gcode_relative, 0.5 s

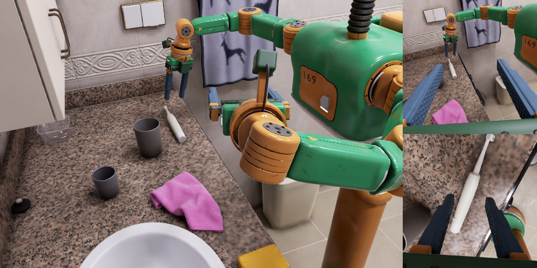R 358 -453 111, 22 -4 -97, -95 -26 -20, 46. L 366 102 379, -28 -94 -19, -96 29 -3, 80. Camera 580 569 642, -24 -80 -56, -95 32 -5

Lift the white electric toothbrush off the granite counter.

T1 G91 G1 X9.0 Y-2.3 Z-31.0 A7.6 B5.1 C-11.3 S46.0
